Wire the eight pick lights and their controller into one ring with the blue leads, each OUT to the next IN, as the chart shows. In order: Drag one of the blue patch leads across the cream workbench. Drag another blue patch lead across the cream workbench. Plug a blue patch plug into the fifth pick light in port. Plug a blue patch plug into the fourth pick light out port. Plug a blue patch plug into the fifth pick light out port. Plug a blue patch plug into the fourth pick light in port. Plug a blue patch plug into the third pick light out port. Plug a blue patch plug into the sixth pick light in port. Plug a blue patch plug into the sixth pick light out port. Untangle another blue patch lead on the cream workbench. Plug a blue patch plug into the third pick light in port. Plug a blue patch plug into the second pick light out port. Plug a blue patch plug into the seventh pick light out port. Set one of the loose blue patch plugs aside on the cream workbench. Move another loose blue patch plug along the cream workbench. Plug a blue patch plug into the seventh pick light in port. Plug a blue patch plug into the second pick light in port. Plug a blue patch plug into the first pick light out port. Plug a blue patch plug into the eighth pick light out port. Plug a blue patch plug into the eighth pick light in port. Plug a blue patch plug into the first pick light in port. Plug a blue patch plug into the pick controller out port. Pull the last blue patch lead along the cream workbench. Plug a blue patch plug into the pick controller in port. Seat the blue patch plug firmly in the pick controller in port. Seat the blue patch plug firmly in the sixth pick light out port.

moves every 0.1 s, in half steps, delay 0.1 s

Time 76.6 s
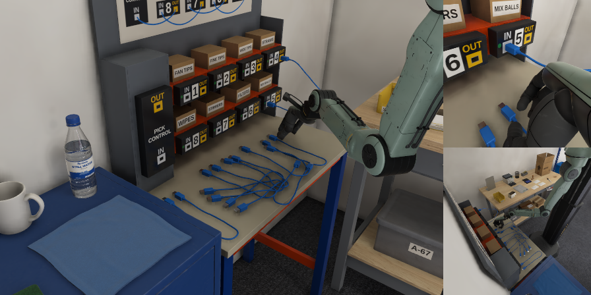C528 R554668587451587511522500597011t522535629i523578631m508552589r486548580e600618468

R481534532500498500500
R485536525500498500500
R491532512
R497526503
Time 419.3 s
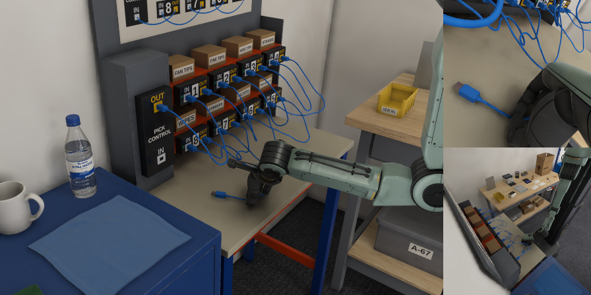C528 R524677499478597504519500598000t523548629i525562631m508555575r486552567e616621440

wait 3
Rt503519488i504482487m500500501
Rt501512492i502489491m500499504r500499502
Rt500498497i500504497m500499507r500497507
Rt499487501i498514499m500496511r500499508
Rt499485502i497516500m500498510r500499507
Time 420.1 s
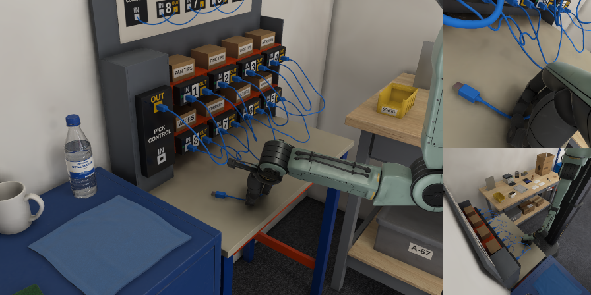C528 R524677499478597504519500598000t523548627i526564629m508553580r486550572e616621440

Rt499487502m500500507r500499506
Rt500495500m500501502
Rt500500499i499503501m500501502r500499503
hold
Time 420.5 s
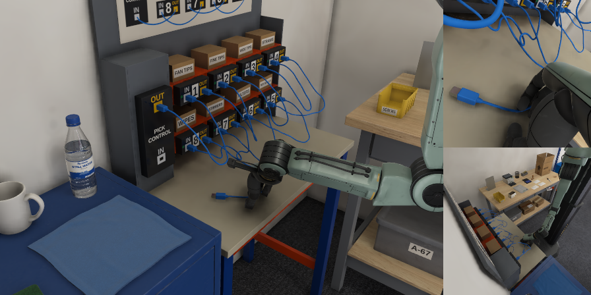C528 R524677499478597504519500598012t522534629i523578630m508552589r486548579e616621440

hold
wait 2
R500498500499500502500
R494482498502502507500
R486468496503506511500
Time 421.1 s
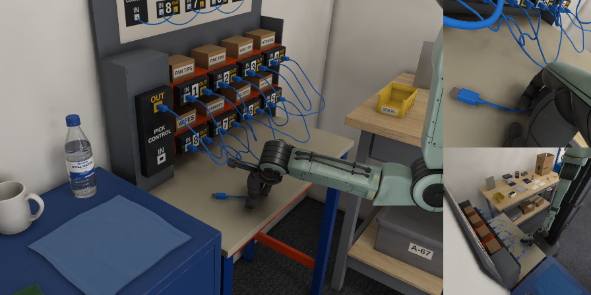C528 R523676499477597504519500598012t522535629i523579631m508552590r486548580e617621440

R473470493504508518500i500499500
R459482491505510520500
R451490489507510522500
R451496489507510522500i500499500
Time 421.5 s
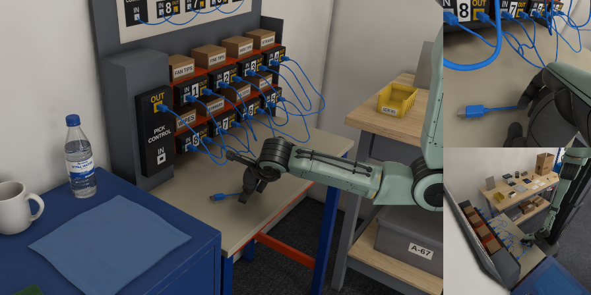C528 R516670497464593510526499597012t522535629i523579631m508552590r486548580e615621441

R459498491505508520500
R465496491504508516500
R481498495502504509500
R494500498
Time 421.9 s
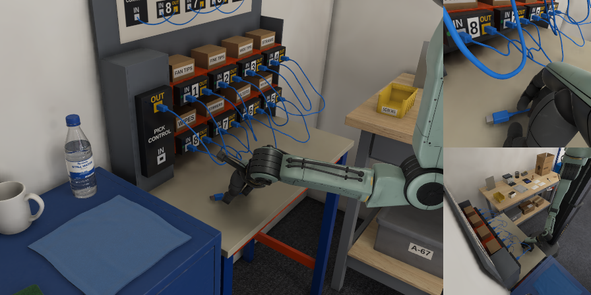C528 R506669495453587516532500595011t522535629i523578631m508552590r486548580e612621442

hold
hold
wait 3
R502498501
hold
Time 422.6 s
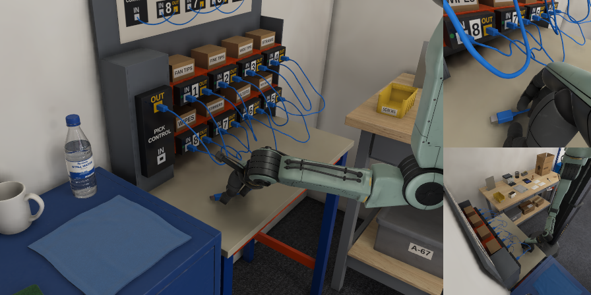C528 R506669495453587516532500595011t522535629i523578631m508552590r486548580e612621442

R500500500
hold
hold
R497502503500492500500
R497502505500482500500
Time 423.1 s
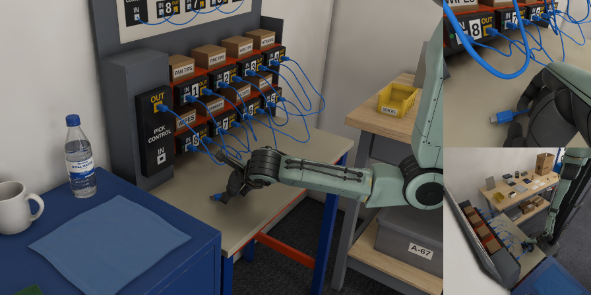C528 R506669495453587516531500595011t522535629i523578631m508552590r486548580e612621442

R498504508499478502500
R496504509499476502500
R494504509500474500500
R494504507500474500500
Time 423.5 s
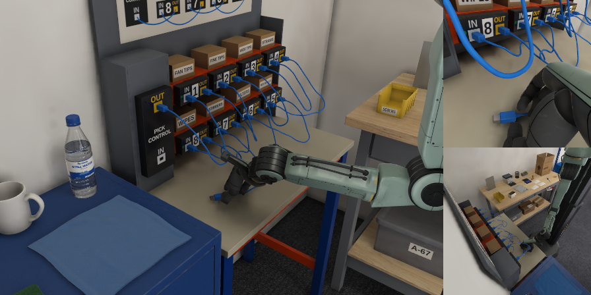C528 R505670497451587507514500599011t522535629i523578631m508552590r486548580e616621441

R494504507500474500500
R494504509499474502500
R496504509499474502500
R496506507500474500500
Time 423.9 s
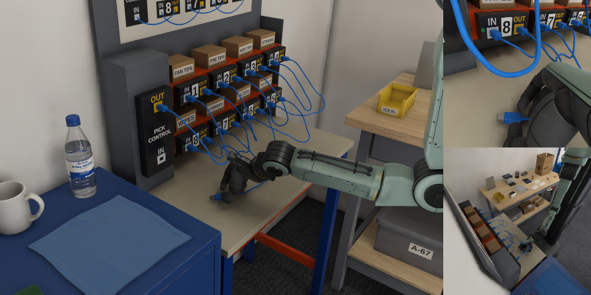C528 R504671498450587496493501600011t522535629i523578631m508552590r486548580e618621438

R494506507500476500500
R494506509499476502500
R494508509499476502500
R496514507502478501500
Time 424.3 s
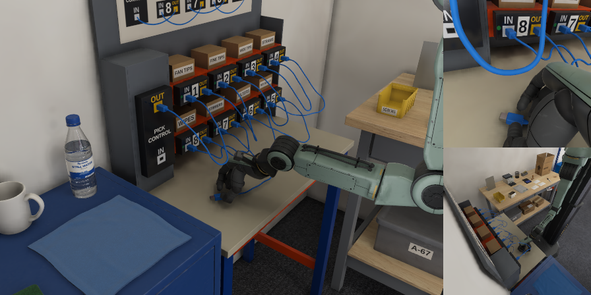C528 R502673499452587487474501597011t522535629i523578631m508552590r486548580e616621437

R497522505502486501500
R499526502
R500518500
hold
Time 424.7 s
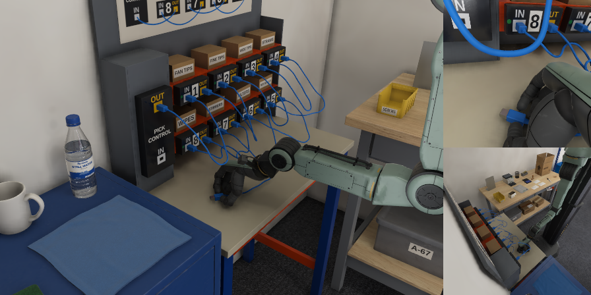C528 R502677500453586483466500594011t522535628i523578631m508552590r486548580e615621438

hold
R502506501t500503500i501496500
R504506501t500504500i501495500
hold
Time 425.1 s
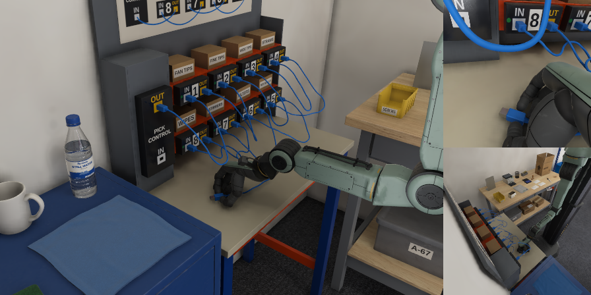C528 R502677500453586483466500594008t523537628i524575631m508552590r486548580e615621437

Ri500495500
Rt499502500i500495500
Ri500495500
Rt499501499i500497499m500500499
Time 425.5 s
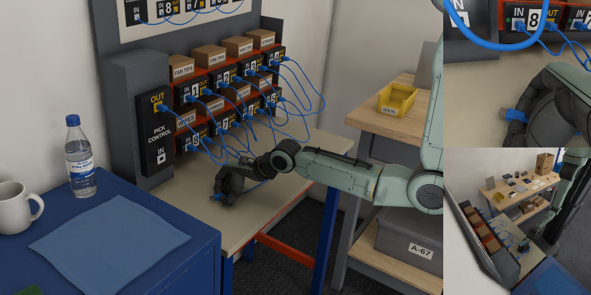C528 R502677500452586483466499594004t523538628i524571631m508552590r486548580e615621437

R501502496t500509496i502490495m500500497r500500497
R496486484498504499500t501516492i503485491m500499496r500500496
R490468475500508500500t501517492i503483490m500500496
R482472475502516501500t502514494i503486492m500500496r500500496
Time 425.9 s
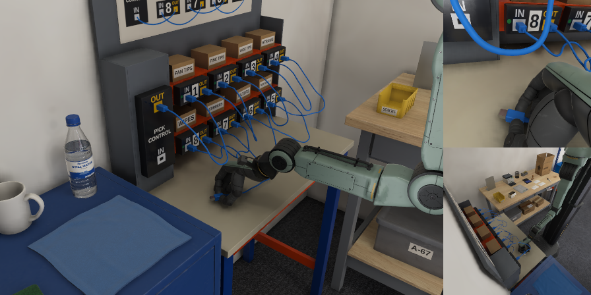C528 R501674498452586485469500595002t522540627i525570630m508552586r486548576e617621438

R479490478501526502500t502516493i503484491m500500496
R475498479501530504500t502517492i501483490m500500496r500500497
R473498478501532504500t503518491i503482489m500500496r500501497
R471496476501534504500m500500496r500501497
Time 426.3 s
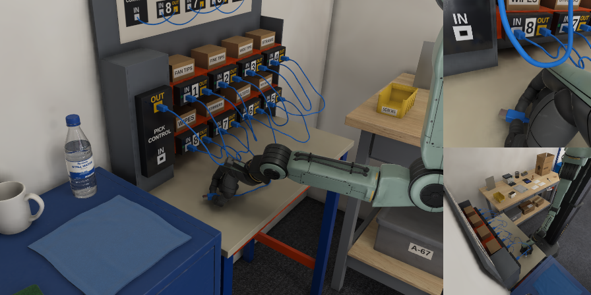C528 R496672493448585497491498600002t522540628i524570631m508552581r486549573e614621441

R472498474501534504500i504481488m500500496r500501497
R470498473501536504500r500501497
R467496475501536504500m500501498
R466494479499536502500
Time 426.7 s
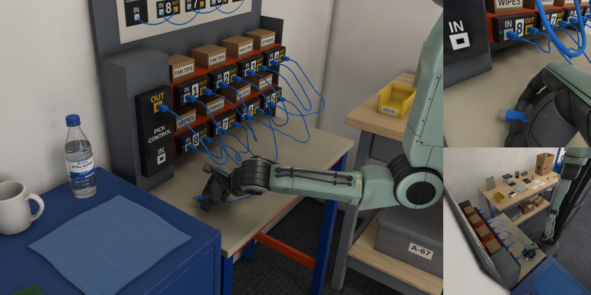C528 R489671488446583512518497598002t522540628i525569631m508552577r486550569e603621444

R465488491499536502500t502518491m500502498r500502499
R462480502498534499500
R460472516496534499500
R458468526496534499500
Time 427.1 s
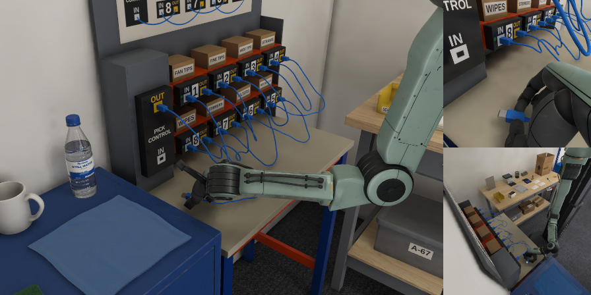C528 R481667489450582526544498590003t522540628i525569631m508554575r486552568e585619444

R456466532497532497500
R456464532495532497500
R458460534495530497500
R464456536495522497500
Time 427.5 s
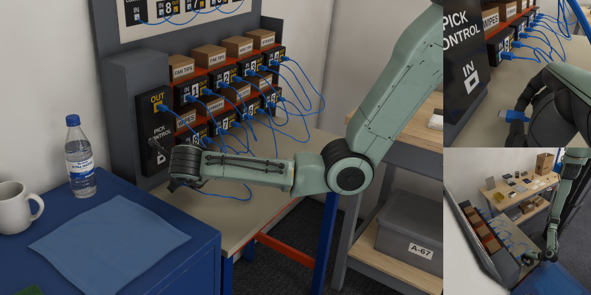C528 R472659497458584535564500577003t521540628i525569631m508554575r486552568e564612446

R479454534495508495500t502516492i503483489r500500499
R490462528496498493500t502513494i502486491
R498480514t502509496i502489494m500500499r500500498
Rt501508497i502491495r500500499
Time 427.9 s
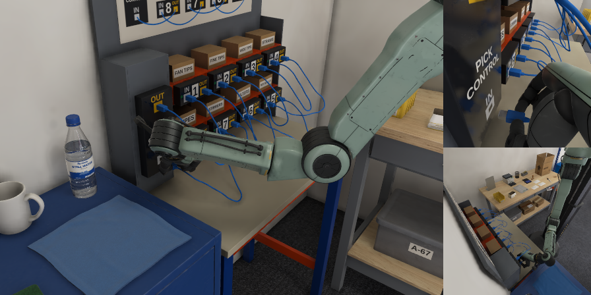C528 R469652503463587533567500575003t521540628i524569631m508554575r486552567e558609449

R501502498500498500500
Rm500500501r500500501
R500500500
R499498502500502500500
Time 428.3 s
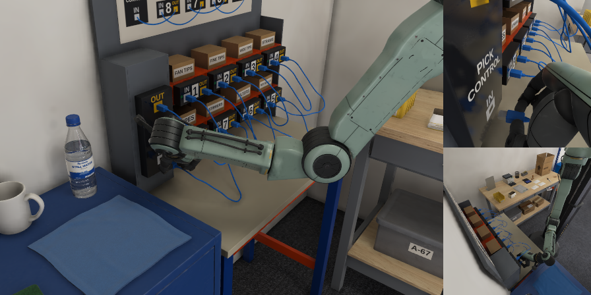C528 R469652502462587533566500575003t521540628i525569631m508554575r486552567e558609448

R497498503500506500500
R495498505501508498500
R494498507501508498500
R492496508501508498500
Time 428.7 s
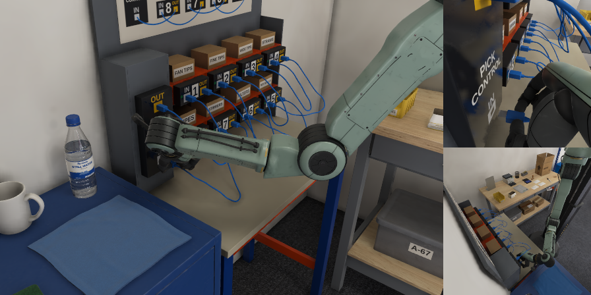C528 R468652504465587535570499572003t521540628i525569631m508554576r486552567e554607449

R492496508501506498500
R492498508501504498500
R492500508
R492500508
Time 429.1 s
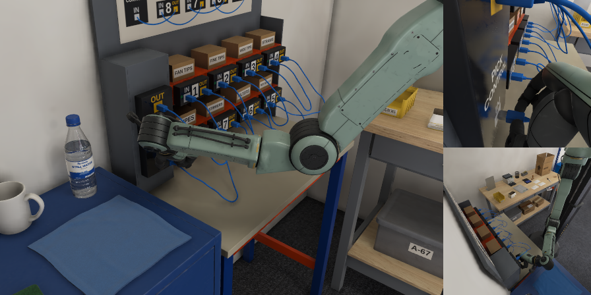C528 R466651505467587537572498569003t521540628i525570631m508554576r486552567e550605450

hold
Rt502509496i502489493
Rt502511495i502487492
Rt502514494i503485491
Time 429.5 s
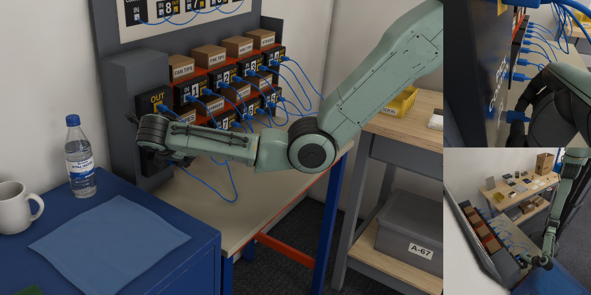C528 R466651506467587537572498569003t520540628i524569631m508554576r486552567e550604450

R495500503499500502500t503517492i504483489
R490498506499500504500t503518491i504481488
R485498510498500506500
R482500512497498505500
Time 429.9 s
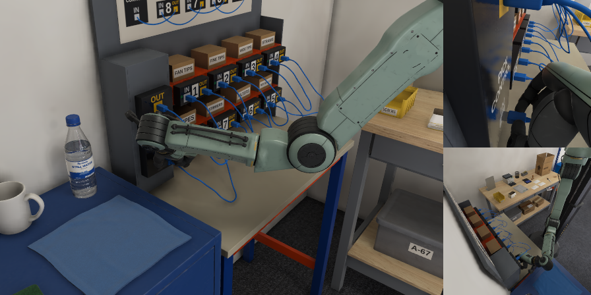C528 R464651507465587536572500569003t519540628i524570631m508554576r486552567e549604451

R482500512498498506500
R480498513498498506500
R478498513499498504500
hold
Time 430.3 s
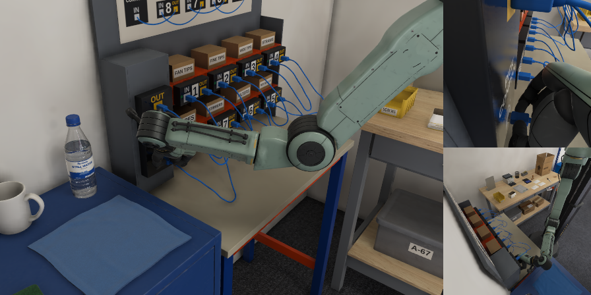C528 R463651508462586535571503570002t517541627i524570631m508554576r486552567e549604451

R486498507499498502500
hold
hold
R494500500t505511496i503488493
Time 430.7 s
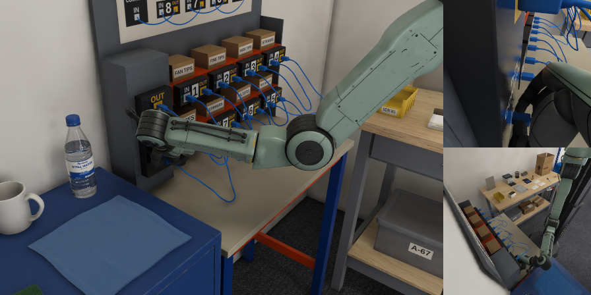C528 R462651508462586534571503570002t517541627i524570631m508554576r486552567e549604452

R499500498t501502499i501498499
R504500493t500499500i500501500
R511502489
R519504482t499499500i499501500
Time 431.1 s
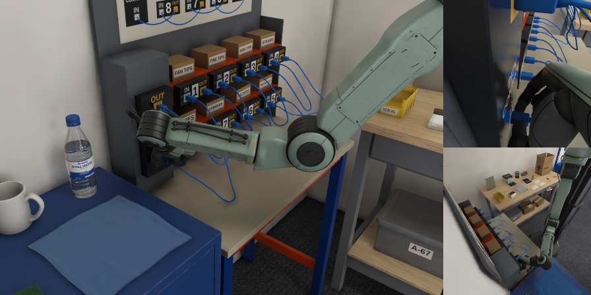C528 R463651507461586534571504571004t517539628i524571632m508554576r486552567e551605451

R522502481t499499500
R519502484t499496500i499503499
R516502488t500497500
R510504492t502499500i500504499m500499503r500499503
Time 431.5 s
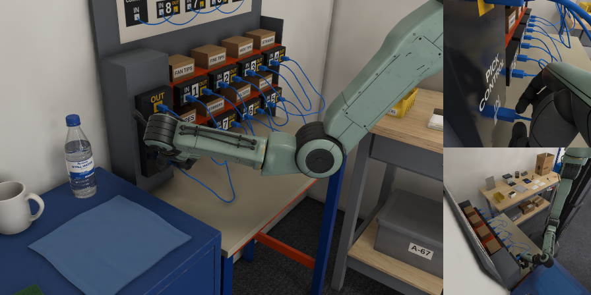C528 R467652504461586534571504571009t516536628i524574631m508554576r486552567e555608449

Rt504502501i500502500m500499507r500498506
Rt504502501r500499506
Rt503501501m500500507r500499507
Rt502500500i500498499m500499508r500498508
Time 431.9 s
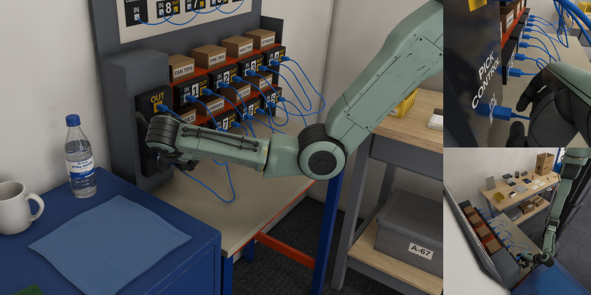C528 R468652503461586534571504571007t521538629i524576631m508553583r486550574e555608449

Rt502504500i501494500r500498506
hold
Ri501495500
Rt500502500i500495500
